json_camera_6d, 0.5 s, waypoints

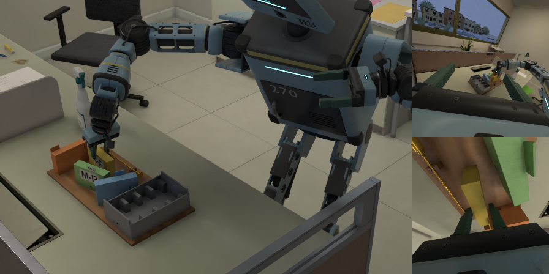R -350 50 1992, -18 66 73, -79 35 -50, 38. L 280 -115 1463, -99 8 8, 2 -59 81, 110. Base. Camera 1164, -4 -85 -52
{"right": {"position": [-0.350, 0.050, 1.992], "rotation": [0.587, 0.666, -0.461, -0.790, 0.347, -0.505], "gripper": 0.038}, "left": {"position": [0.280, -0.115, 1.463], "rotation": [-0.113, -0.804, -0.584, 0.022, -0.590, 0.807], "gripper": 0.110}, "base": [0.000, 0.000, 0.000]}

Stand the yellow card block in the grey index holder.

{"right": {"position": [-0.349, 0.061, 2.000], "rotation": [0.586, 0.664, -0.464, -0.791, 0.346, -0.504], "gripper": 0.038}, "left": {"position": [0.280, -0.116, 1.463], "rotation": [-0.113, -0.804, -0.584, 0.022, -0.590, 0.807], "gripper": 0.110}, "base": [0.000, 0.000, 0.000]}
